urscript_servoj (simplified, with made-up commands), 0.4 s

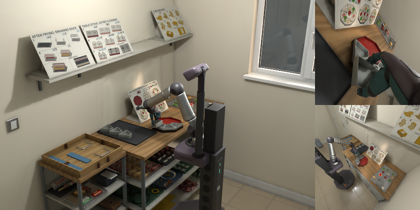R joints -29 23 -30 105 -34 57 90, 487 -88 94, -15 -8 -98, 30 -95 3, 75, tips 15 2 124, 24 92 125, 7 93 125, -10 40 60, -21 40 54. Torso joints 608. Base. Camera -1193 2254 1406, 54 -76 -37, -82 -58 0
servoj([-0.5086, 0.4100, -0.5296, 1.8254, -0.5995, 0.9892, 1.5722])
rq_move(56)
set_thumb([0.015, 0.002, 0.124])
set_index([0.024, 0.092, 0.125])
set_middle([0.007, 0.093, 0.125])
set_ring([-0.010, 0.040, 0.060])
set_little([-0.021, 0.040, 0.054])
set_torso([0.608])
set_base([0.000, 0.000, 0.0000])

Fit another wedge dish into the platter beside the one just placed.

servoj([-0.2723, 0.5117, -0.6708, 1.7073, -0.3936, 1.1155, 1.7288])
rq_move(94)
set_thumb([0.015, 0.025, 0.123])
set_index([0.023, 0.080, 0.126])
set_middle([0.007, 0.082, 0.125])
set_ring([-0.010, 0.041, 0.057])
set_little([-0.021, 0.040, 0.052])
